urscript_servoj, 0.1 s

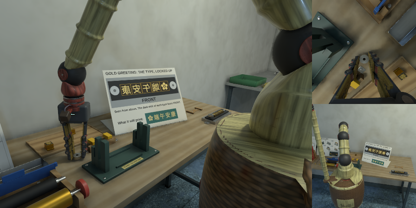R joints -6 35 36 79 0 30 65, 631 68 828, 0 0 -100, 85 53 0, 27. Torso joints 292. Base. Camera 95 528 1229, 44 -85 -30, -88 -48 6
servoj([-0.1116, 0.6053, 0.6212, 1.3788, -0.0029, 0.5299, 1.1258])
rq_move(202)
set_torso([0.292])
set_base([0.000, 0.000, 0.0000])

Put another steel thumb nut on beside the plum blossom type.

servoj([-0.1103, 0.6008, 0.6192, 1.3808, 0.0044, 0.5357, 1.1095])
rq_move(228)
